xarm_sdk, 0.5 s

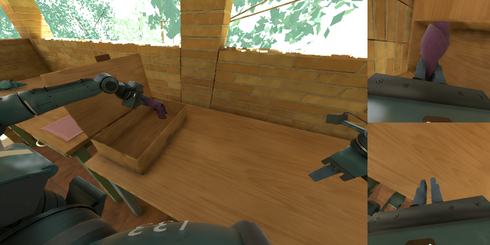R 420 -220 199, 12 12 -99, 71 -70 0, 11. L 531 430 212, 70 -19 -68, -70 1 -72, 13. Base. Head 25 38. Camera 108 37 515, 71 33 -62, 42 -91 0
right.set_servo_cartesian([419.6, -220.4, 198.9, 179.8, -9.7, 45.4])
right.set_gripper_position(84)
left.set_servo_cartesian([530.6, 430.4, 212.1, -133.6, -7.3, -98.0])
left.set_gripper_position(101)
base.move(0.0, 0.0, 0.0)
head.move(25.0, 38.0)

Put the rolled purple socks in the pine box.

left.set_servo_cartesian([558.4, 433.5, 153.0, -125.9, -6.1, -98.5])
left.set_gripper_position(54)
base.move(-0.1, -0.1, 0.0)
